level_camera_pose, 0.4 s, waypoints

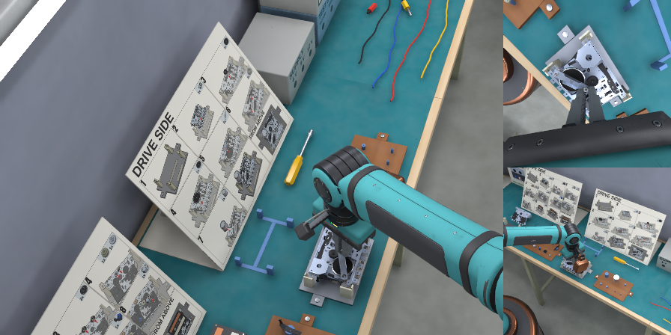R 53 1169 704, 0 100 0, -70 0 71, 7. Camera 2014, -8 79 61, 99 10 0
R513792426500600500430500571007

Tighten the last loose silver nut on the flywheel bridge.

R513792426500600500407500537022
